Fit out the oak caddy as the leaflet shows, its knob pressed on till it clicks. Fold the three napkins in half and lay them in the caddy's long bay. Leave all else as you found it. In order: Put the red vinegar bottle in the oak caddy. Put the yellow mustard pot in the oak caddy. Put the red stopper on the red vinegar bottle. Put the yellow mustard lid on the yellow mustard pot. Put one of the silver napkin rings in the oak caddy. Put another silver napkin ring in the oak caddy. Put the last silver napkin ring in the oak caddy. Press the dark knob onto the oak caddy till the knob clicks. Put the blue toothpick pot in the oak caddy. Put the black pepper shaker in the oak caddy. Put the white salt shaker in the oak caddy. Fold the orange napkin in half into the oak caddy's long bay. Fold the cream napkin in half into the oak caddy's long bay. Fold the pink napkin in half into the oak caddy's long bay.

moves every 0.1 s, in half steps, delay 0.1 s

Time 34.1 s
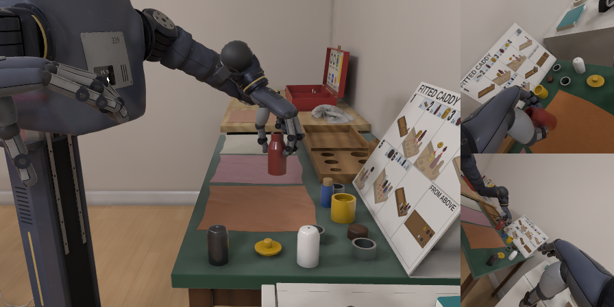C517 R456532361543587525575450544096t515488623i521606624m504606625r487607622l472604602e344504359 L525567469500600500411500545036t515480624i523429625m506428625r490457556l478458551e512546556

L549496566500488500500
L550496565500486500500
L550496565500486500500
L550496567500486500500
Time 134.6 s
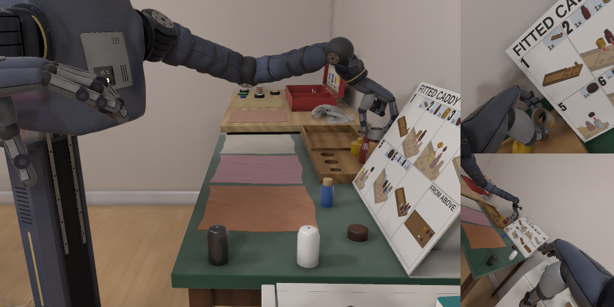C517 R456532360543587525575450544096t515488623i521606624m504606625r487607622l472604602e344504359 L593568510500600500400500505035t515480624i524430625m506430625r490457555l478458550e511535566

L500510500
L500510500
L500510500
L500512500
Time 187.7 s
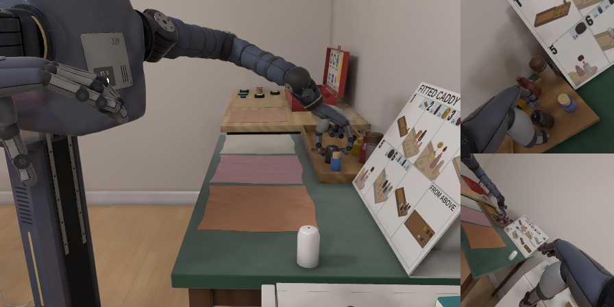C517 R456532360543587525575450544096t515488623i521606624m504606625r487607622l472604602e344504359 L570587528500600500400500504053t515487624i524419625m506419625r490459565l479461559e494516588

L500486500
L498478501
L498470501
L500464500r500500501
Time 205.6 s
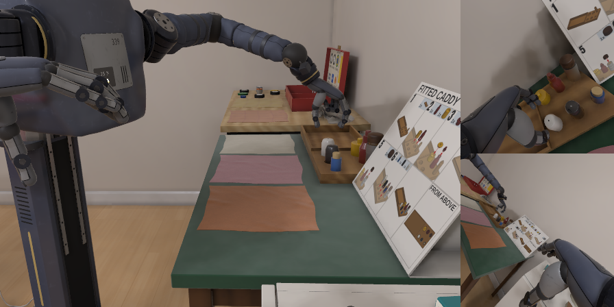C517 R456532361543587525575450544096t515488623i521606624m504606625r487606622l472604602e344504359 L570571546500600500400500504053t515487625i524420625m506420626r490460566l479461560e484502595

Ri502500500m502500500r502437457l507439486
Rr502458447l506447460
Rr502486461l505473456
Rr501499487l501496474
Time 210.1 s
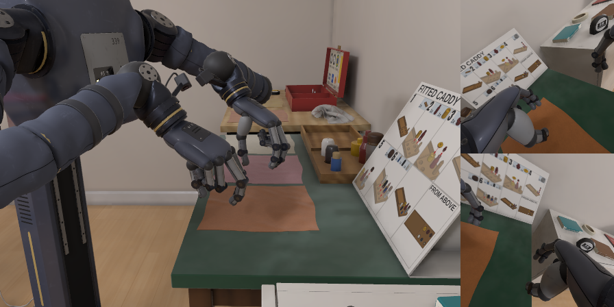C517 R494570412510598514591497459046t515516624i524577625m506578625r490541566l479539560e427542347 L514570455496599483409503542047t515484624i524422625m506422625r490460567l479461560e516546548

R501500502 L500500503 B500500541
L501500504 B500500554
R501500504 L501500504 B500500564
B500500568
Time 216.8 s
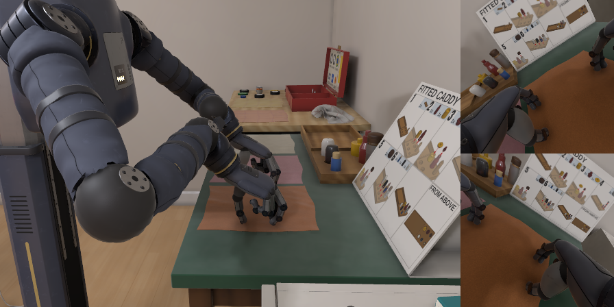C517 R512599447503599512600498496046t515516625i524577625m507577626r490541566l479539560e466552364 L514599494501599487400502504046t515483625i524422625m506422625r490460567l479461560e473556581

R500508500499500506500 L501504502501500504500
R500508500499500506500 L500506500
hold
Rt501500499m500501501 L500506500501500502500m500499501
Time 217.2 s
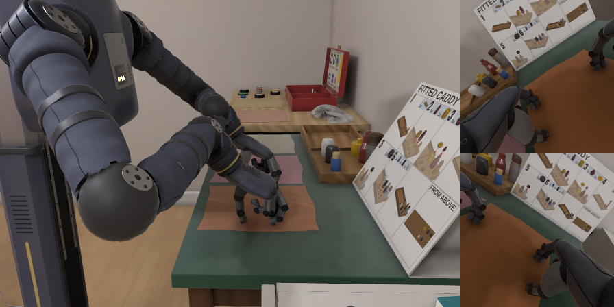C517 R513599448500599512600500496047t515515625i524577625m506577625r490541566l479539560e467552364 L514599494500599488400500504048t515485625i524422625m506423624r490460567l479461560e474556581

Rt500500499 Lt499500500
hold
Lt500499500m500499502
hold
Rm500502502 Lm500498502
L497506500
Rt500505500i500495500m500496501 Lt500495499i500505500m500505500
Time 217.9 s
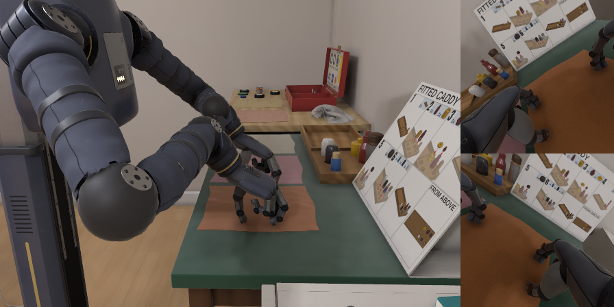C517 R513599448501599512600500496047t515515624i524577625m506577625r490541566l479539560e467552364 L515599494500599488400500504047t515484625i524422625m506424625r490460567l479461560e474556580

R497506500500500500500m500495500 L497506500498500501500t500495500
Ri500495500 Lt500495500i500505500
Rt500504500i500495500m500495500 L497506500t500496500i500505500m500505500
Ri500495500m500495500 Lt500496500m500505500
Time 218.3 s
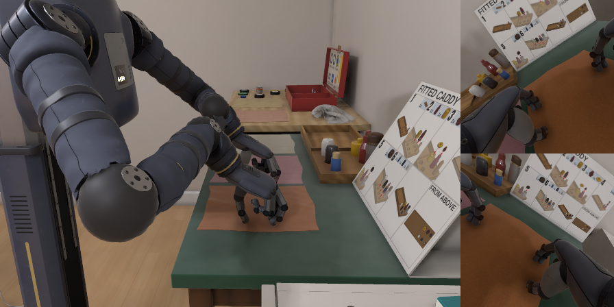C517 R513599448502599512600499496039t515520624i524572625m506576625r490541566l479539560e466552364 L515599494500599488400501504039t515480624i524427625m507426625r490460567l479461560e474556581

Rt500504500i500495500 L497508500t500496500i500505500
Rt500504500i500495500m500494500 Lt500496500i500505500m500505500
Ri500495500 Lt500496500m500505500
Rt500504500i500495500m500494500 L496508501501500502500t500495500i500505500
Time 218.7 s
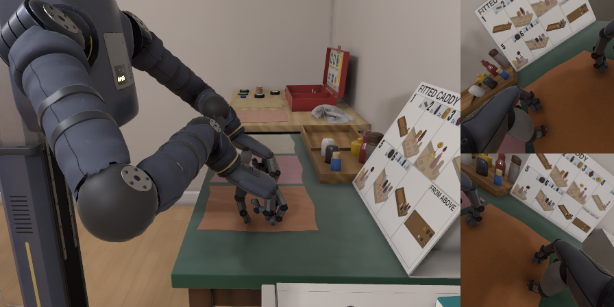C517 R513599448502599512600499496032t515524624i524566626m507575626r490541566l479539560e466552364 L515599494501599488400501504031t515476625i524433625m507428625r490460567l479461560e474556581

R497508500i500494500m500499499 Lt500495500i500505500m499505500
Rt500504500i500494500 Lt499495500i500505500m499505500
Rt500504500i500494500 Lt499495500i500505500m500505500
Rt500504500i500494500m499500500 L500506500t500494499i500505500m500505500
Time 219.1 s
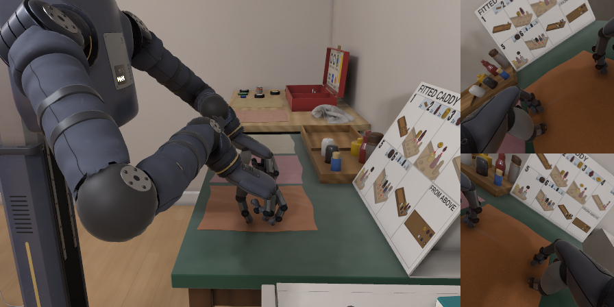C517 R513599447502599512600499496024t515528624i524559626m507575625r490541566l479539560e466552364 L514599494501599488400501504022t515472625i524439625m506432625r490460567l479461560e474556580

Rt500504500i500494500m499501501 Lt500493499i500505500m500505500
R498508501t500504500i500494500 Lt500493499i500506500m500505500
Rt500505500i500494499 Li500506500
Rt500505500i500494499 L498508501t500495500i500506500m500505500
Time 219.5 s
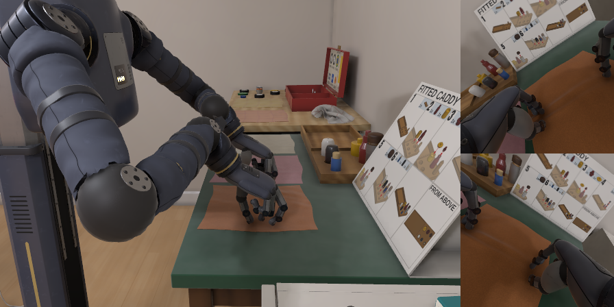C517 R513599448502599512600499496019t515530625i524553626m506576625r490541566l479539560e466552364 L515599494500599488400501504012t515467624i524445626m507437625r490460567l479461560e474556580

Rt500506500 Li500506499m500505500
R502508499t500507499 Lt499495500i500505499m500505500
R502508499t501510497i499497499m500496499 L497506500t499494500m499506500
Rt503527489i496490496m500487497r500500497l500500498 Lt499494500m499506500
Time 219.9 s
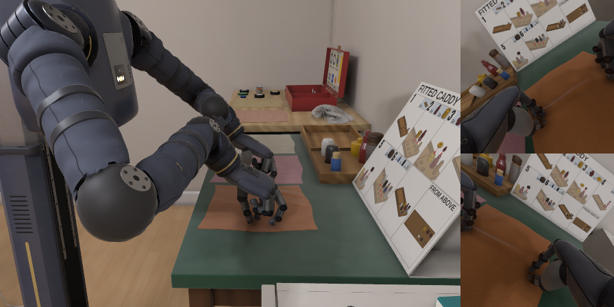C517 R512599448501599512600499496013t515533625i523546624m506577625r490541566l479539560e466552364 L515599494501599488400501504003t516463625i524452625m507440626r490460567l479461560e474556580

Rt505538479i493483491m499480494 L497508500t500493500m500506500
Rt507539476i492480488m499479493r500500497l501500497 Lt500492499m500506500
R497504500t508530481r500500497 L494508502t500492499m500506500
Rt508522486i494486491m500491497r500500497l501501498 Lm500502499
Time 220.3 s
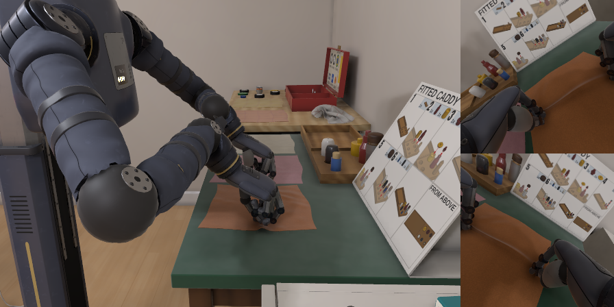C517 R512600448501599512600500496000t512554617i522541622m505562621r490541563l479539558e466553364 L515599494501599488400501504000t515460626i524452625m507444626r490460567l479461560e474556580

R500500500t508522486i495488493r500500497l501500498 L500500500500500500500t502477492i496509497m499512495r500500498l500500498
Rt508522486r500500497l500500498 Lt505461481i493516492m498519489r500500497l501500497
Rt508523485m500490496l500500498 Lt507451470i491522488m497525485r500500497
Ri494486491r500501497l500500498 L500502500r500500497l501499497
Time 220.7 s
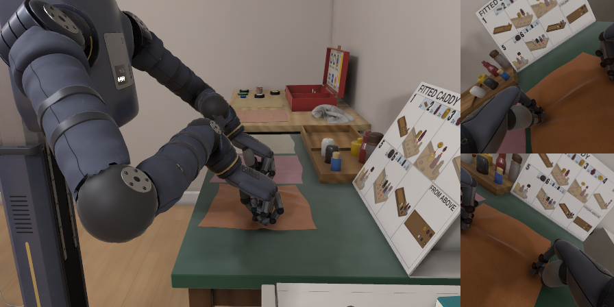C517 R512600448501599512600500496000t512556617i522541622m505562622r491540560l479540555e466553364 L515598494501599488400502504000t514457626i523454624m507444626r490460565l479461558e474556580

Rm500489496l500501498 Li492518489r500500497
Rt503488508i502506503m501501504r499500508l500499506 Lt508453471r500500497l500500498
R500498500 L500500500t507459478i494514492m498521488r500500497l500500498
R500498500t503490506m501500503 L500498500t505467484i496510495m499518491r500500497l500500498
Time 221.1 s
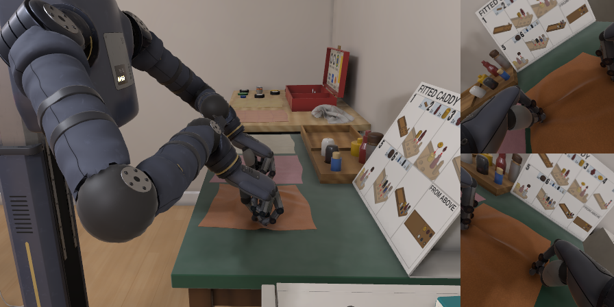C517 R512600448501599512600500496000t512555619i522542622m505562622r490541559l479540554e466553364 L515598494501599488400502504000t514456625i523456623m506444626r490460561l479460555e474556580

R501496502t503496503m501498502r500500502 L502492499t504475490i497507497m499514494l500499498
R501490502m500497501 L503488500r500499497l500499498
R501482502m500495500 L500484500i497509496l500499498
R500480500m500493499 L498482501
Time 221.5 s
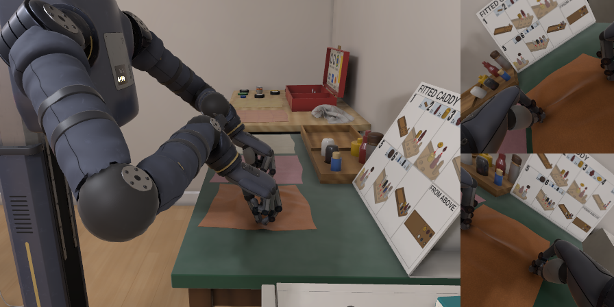C517 R512598448501599512600500496000t512549624i524546624m506561626r490540566l479539559e466552364 L515597494501599488400501504000t514456625i523454624m506444627r490460558l479459553e474556580

R497480500i500502501m500493499 L500482500r499499499l500499499
R498480501m500493499 L500482500m499514493
R500482500t503495501i500503501m500497499 L500484500r500498499
R502484499t503496500 L500488500
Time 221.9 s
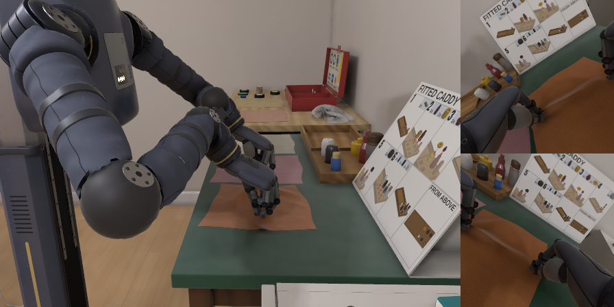C517 R512594448501599512600500496000t512548624i524548625m506557627r490540566l479539559e468551364 L515593494501599488400502504000t514456625i522453624m506444627r490459556l478458551e475555580

R502488499 L500492500r500498499
R500494500t504509496i499497498m499492496r500500499l500500499 L500494500
R498498501t504506498i499499499m499494497r500500497l501500497
Rt503501499i501502500m500497498
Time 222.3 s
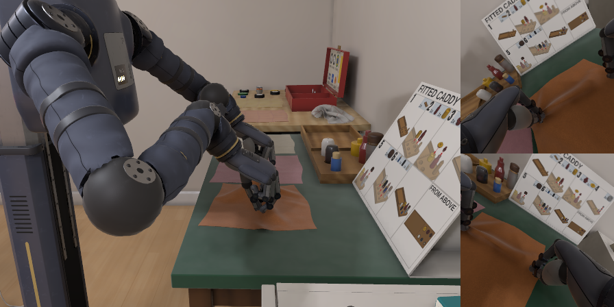C517 R513591447501599512600500496000t512546623i523547624m506556626r490540566l479539559e468550364 L515591494501599488400501504000t513456625i522453624m506444627r490457556l478458551e476554580

Rt503500500r500500497l501501497
Rt503501499i502503501r500500497
Rr500501498
Rt502502499r500501498l500501499
Rr500501499
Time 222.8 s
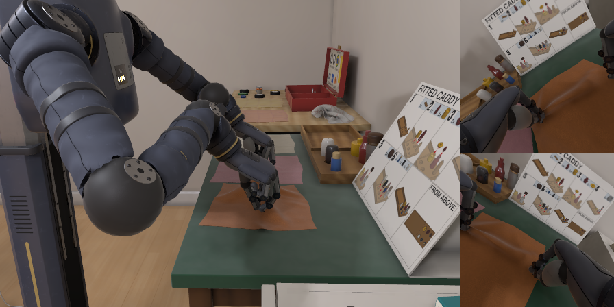C517 R512591448501599512600500496000t512545623i523546624m507556625r490541561l479540555e468550364 L515591494501599488400501504000t513456625i522453624m506444627r490457556l478458551e476554580

Ri501504501
Rt502501500i502504501
Rt501494502i503511503m499497498
Rt500479504i504531506m498488483r500500501
Rt498458503i500545504m499486466r500500502l500500501
Rt501453499i494549498m498492457r500500503l500500502
Rt503466497i493530496m501500468r500500503
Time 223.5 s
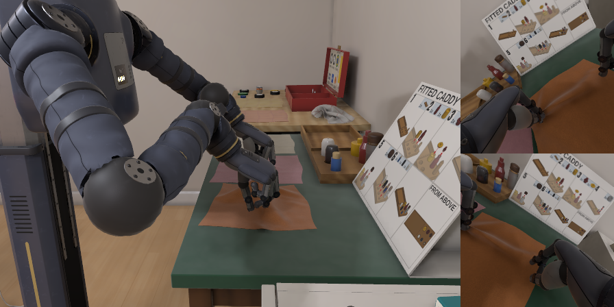C517 R512591448501599512600500496017t512525627i526571629m505543607r490541562l479541555e468550364 L515591494501599488400501504000t513456625i522453624m506444627r490457556l478458551e476554580

Rt503479496i495518495l500500502
Ri495507497m501501494r500500502
Rl500500501
Rt501499500r500499501l500499501
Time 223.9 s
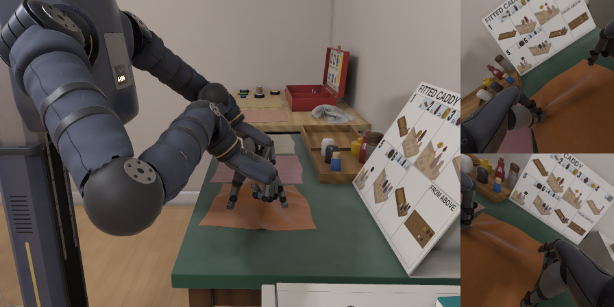C517 R512591448501599512600500496070t514489623i519604624m506543575r490541565l478541557e468550364 L515591494501599488400501504000t513456625i522453624m506444627r490457556l478458551e476554580

Rt501504501i498491502r500499501l501498502
R500502500t501512502i499481502
Rt500513501
R498506501t500512501i500489500
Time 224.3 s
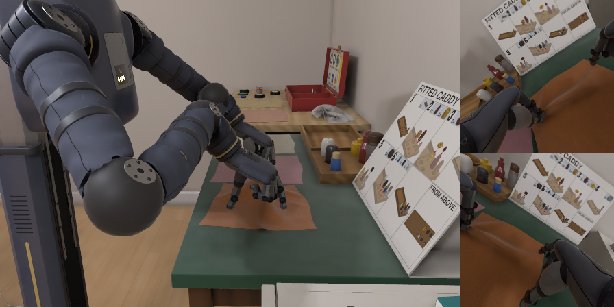C517 R512591448501599512600500496063t515491624i515596626m506543574r490540566l479539559e468550364 L515591494501599488400501504000t513456625i522453624m506444627r490457556l478458551e476554580

R500508503t500507500i500491500
R500510503i500496500
R500510503t500502498i500496500
R500512503t500508500
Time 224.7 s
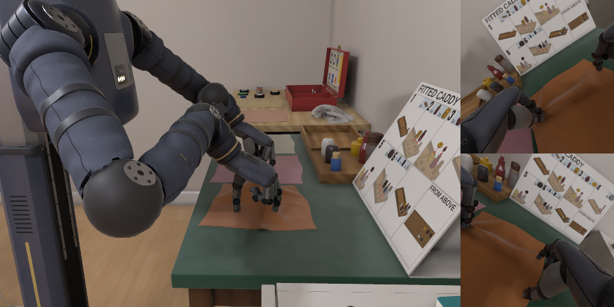C517 R512593448501599512600500496043t515504625i515582626m506543574r490540566l479539560e468551364 L515591494501599488400501504000t513456625i522453624m506444627r490457556l478458551e476554580

R500512503t500504500i500494499
R498510501t501518499i502479497m501500498r500500498l500501498
R498510501t500502500i500501500m501500500r499500500l500501500
R500510503500502497500i500505501m500500501r500500501
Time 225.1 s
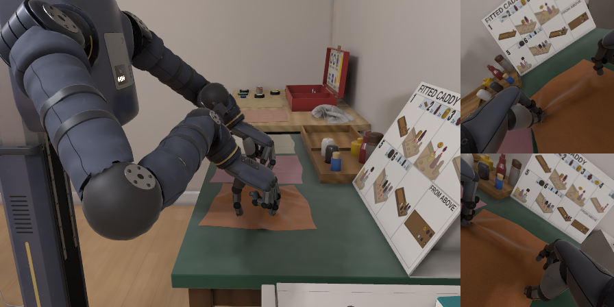C517 R512595449501599512600500496032t515512625i516574625m506543574r490540566l479539559e467552365 L515591494501599488400501504000t513456625i522453624m506444627r490457556l478458551e476554580

R500510503t500496500i499512501r500500501l500500501
R498508501500500500500t500499500
hold
hold
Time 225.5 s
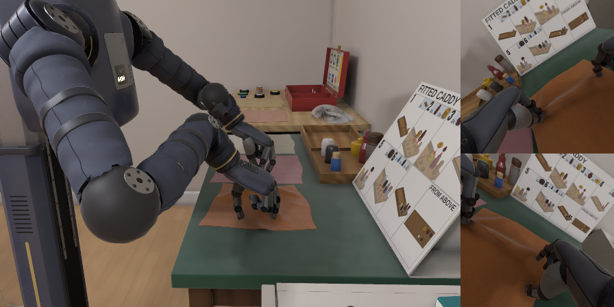C517 R512597449502599512600499495034t515513625i515580625m506543574r490540566l479539559e467553365 L515591494501599488400501504000t513456625i522453624m506444627r490457556l478458551e476554580

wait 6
R501504502
R501508502
R500512503
R498512501501500502500
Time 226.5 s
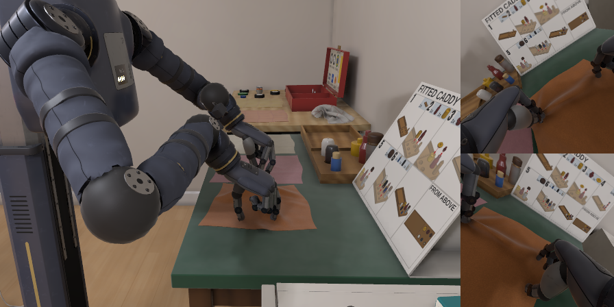C517 R512598449502599512600499496034t515513625i515581625m506543574r490540566l479539559e467554365 L515591494501599488400501504000t513456625i522453624m506444627r490457556l478458551e476554580

R498512501
hold
R498510501
R500508500t501500500
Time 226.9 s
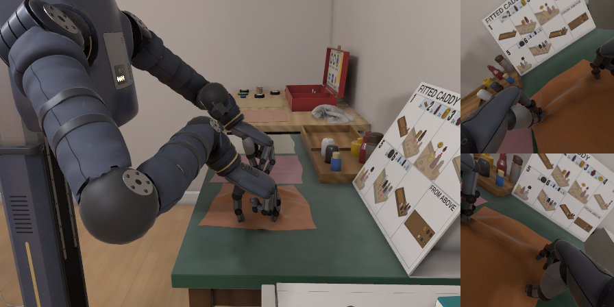C517 R512599449501599513600500496034t514513624i515581625m506543574r490540566l479539559e466554365 L515591494501599488400502504000t513456625i522453624m506444627r490457556l478458551e476554580

R499506498
hold
hold
Rt502501500i500499500
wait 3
R500506500498500501500
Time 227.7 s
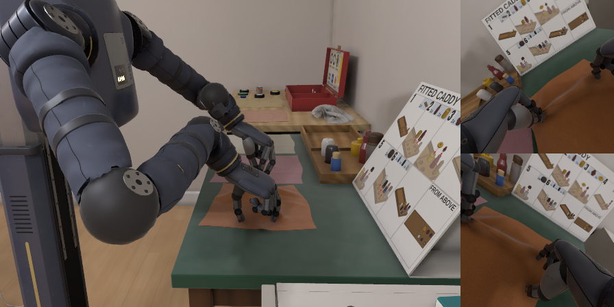C517 R512599449501599513600500496034t515513624i515581625m506543574r490540566l479539559e466554365 L515591494501599488400502504000t513456625i522453624m506444627r490457556l478458551e476554580

hold
R500508500500500503500
Ri499499500
R497506500
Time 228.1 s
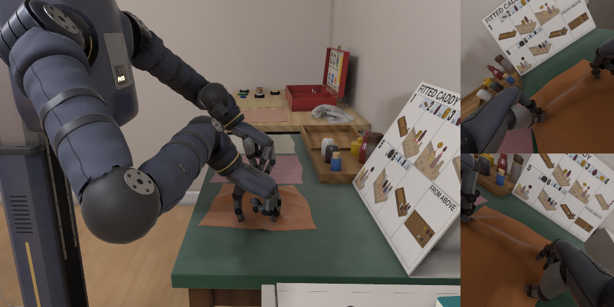C517 R512599449500599512600501496034t515513624i515580625m506543574r490540566l479539559e467554366 L515591494501599488400502504000t513456625i522453624m506444627r490457556l478458551e476554580

R497506500
hold
Rt500501500
Ri500500501
hold
hold
Rt499505500i500494500
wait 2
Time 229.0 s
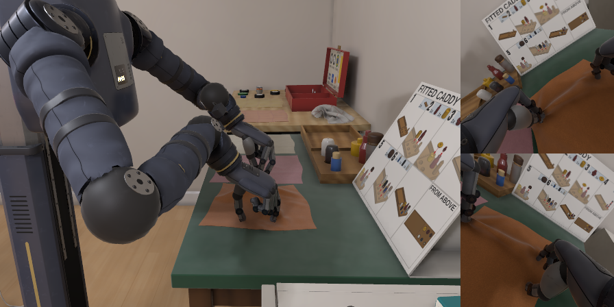C517 R512599449500599512600500496030t515516624i515579626m506543574r490540566l479539559e467554366 L515591494501599488400502504000t513456625i522453624m506444627r490457556l478458551e476554580

Rt500504500i500493499
hold
Rt500504500i500498499
Rt500504500
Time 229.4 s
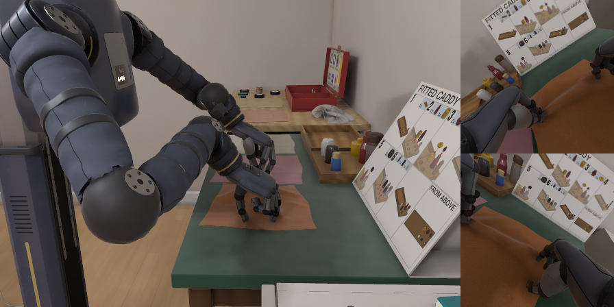C517 R513599449500599512600500496025t515520624i514578626m506543574r490540566l479539559e467554366 L515591494501599488400501504000t513456625i522453624m506444627r490457556l478458551e476554580

Ri501499500
Rt500504500i501500500
Rt500504500
hold
Rt500505500i500500501
hold
R500506500t499506499
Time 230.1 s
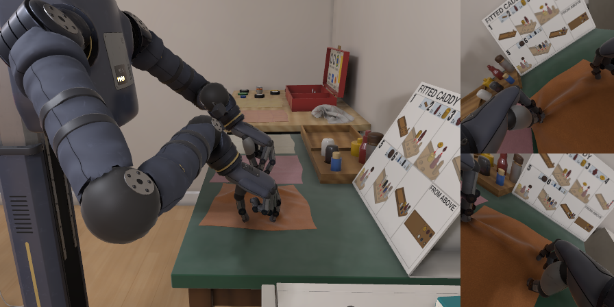C517 R512599449499599512600501496024t516523625i515580625m506543574r490540566l479539559e467554366 L515591494501599488400502504000t513456625i522453624m506444627r490457556l478458551e476554580

Rt499506500
R499506498i500501500
Rt500503500
Rt500505500
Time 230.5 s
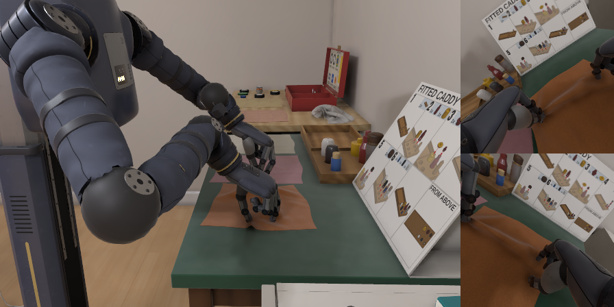C517 R512599449500599512600501496017t515529625i515579626m506543574r490540566l479539559e467554366 L515591494501599488400502504000t513456625i522453624m506444627r490457556l478458551e476554580

Rt500505499
Rt500506500
Rt500506499
Rt500503500
Rt500505498i500494499m500500499r500500499
Rt501510497i501489499m500500497r500500497l500500498
Rt501512496i501488498l501500497
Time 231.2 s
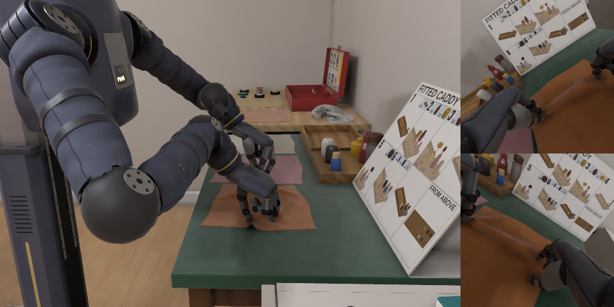C517 R512599449499599512600501496013t515532625i515578625m506543574r490540566l479539559e467554366 L515591494501599488400502504000t513456625i522453624m506444627r490457556l478458551e476554580

Rm500500497r500500497
R496506501i501492499m500500497r500500497l501501497
R496506501t500502500m500500497r500500497
Ri500495500m500500497r500500497l500500498
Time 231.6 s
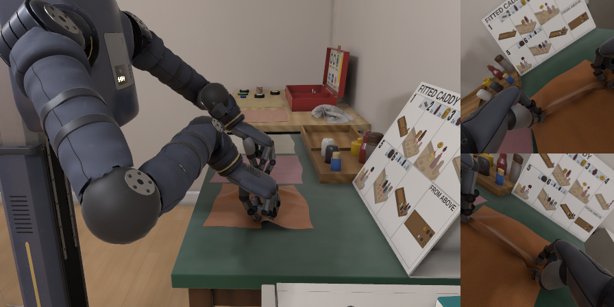C517 R513599449500599512600501496000t516543621i516571624m506543570r490540562l479540556e467554366 L515591494501599488400501504000t513456625i522453624m506444627r490457556l478458551e476554580

R496508501t500502500i500494499m500500497r500500497l500500498
Rt500502499m500500497l500500498
Rt500503499i501494499m500500497r500501497l500501498
Rt500502500m500500497l500501498
Rm500501498
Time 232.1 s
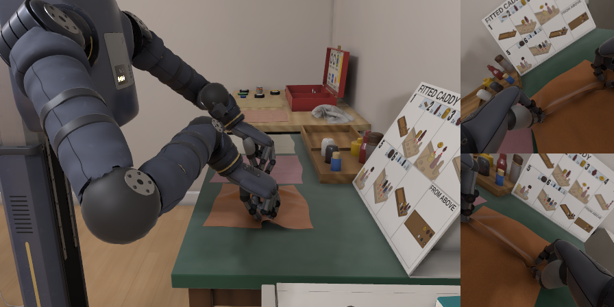C517 R513599449500599512600500496000t516546621i515571624m506544565r490540558l479540553e467554366 L515591494501599488400501504000t513456625i522453624m506444627r490457556l478458551e476554580

R494510502i501494499m500501498r499501499l500501499
Ri501493499
R493508500t500501500r500502499
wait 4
R494510502
hold
R493508500i501493499
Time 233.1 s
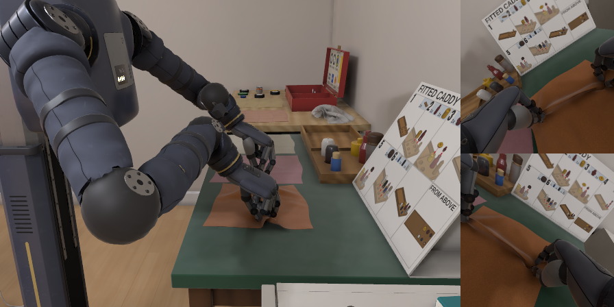C517 R513599449500599512600500496000t516548622i516570624m506545563r490543556l478542551e466554366 L515591494501599488400501504000t513456625i522453624m506444627r490457556l478458551e476554580

hold
hold
hold
Rt500501499
hold
Rt500501500
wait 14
R496506501t500507497i501486497m500500501r499500501
Rt502516492i503477493
R496506501t502517491i503477492
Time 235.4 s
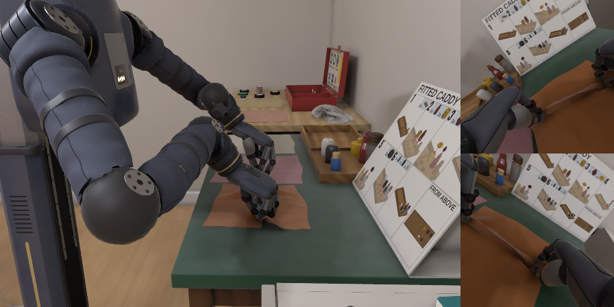C517 R513599449500599512600500496000t516550621i516565624m506545563r490543556l478542551e466554366 L515591494501599488400501504000t513456625i522453624m506444627r490457556l478458551e476554580

Rt502517491r500501499
Rm500501499
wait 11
R497498500
R494494499
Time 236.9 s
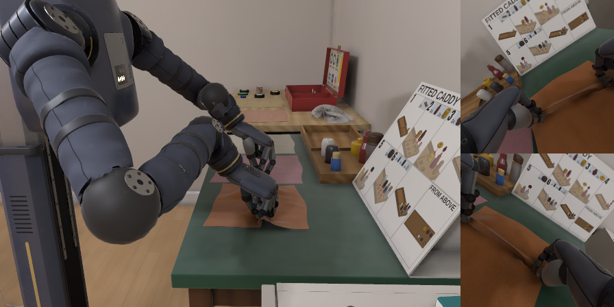C517 R513599449500599512600501496000t516551621i515564624m506545563r490543556l478542551e467554366 L515591494501599488400501504000t513456625i522453624m506444627r490457556l478458551e476554580

R496488501
R497484500
R498482501
R499482498
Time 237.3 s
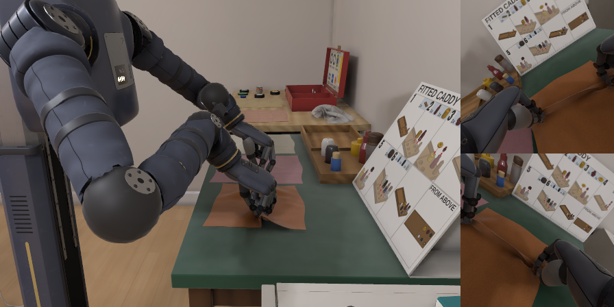C517 R512597449499599512600501496000t516551621i515564624m506545562r490543556l478542551e467554366 L515591494501599488400501504000t513456625i522453624m506444627r490457556l478458551e476554580

R500480500
R498480501
R498484501499502498500
R497488500
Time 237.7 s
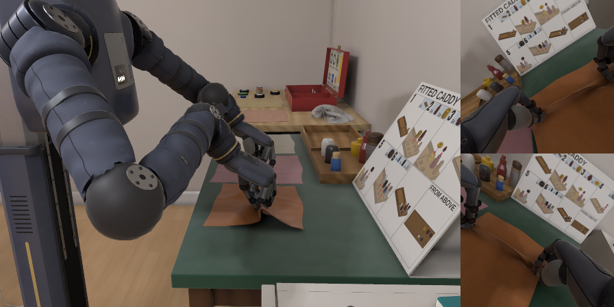C517 R511593449499599512600501496000t516551621i515564624m506545562r490543556l478542551e468553366 L515591494501599488400501504000t513456625i522453624m506444627r490457556l478458551e476554580

R500494500500500500500
R500498500
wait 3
R500498500 L500498500
R500492500 L500492500
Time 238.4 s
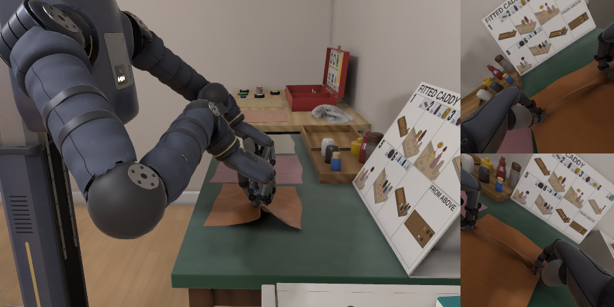C517 R511592449500599512600501495000t516551621i515564624m506545562r490543556l478542551e469553366 L515591494501599488400501504000t513456625i522453624m506444627r490457556l478458551e476554580

R500484500 L499484498
R500478500 L499478498
R500472500 L500472500
R500466500i504479492 L500466500
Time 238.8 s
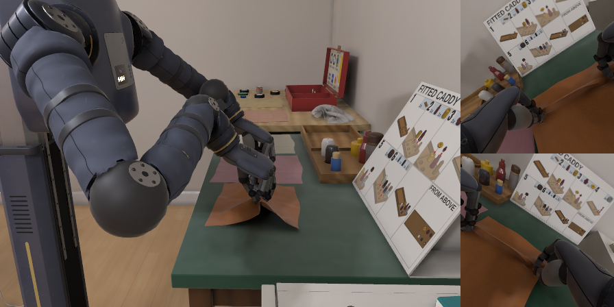C517 R511589449500599512600501495000t516551621i515564624m506545562r490543556l478542551e469552366 L515588494501599488400502504000t513456625i522453624m506444627r490457556l478458551e477553580

R500460500e517482500 L500460500
R500456500 L500456500
R500454500t502518491 L500454500
R500454500 L500454500
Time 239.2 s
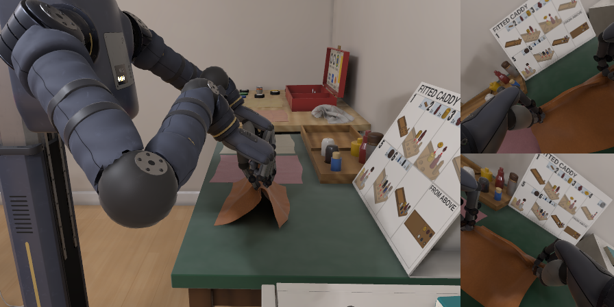C517 R511580449500599512600501495000t517551621i516564624m506545562r490543556l478542551e473549366 L515580494501599488400502504000t513456625i522453624m506444627r490457556l478458551e480551579

R502456499 L500456500
R500456500 L500456500
R500456500i503478492 L500456500e524478492
R501454502 L500454500
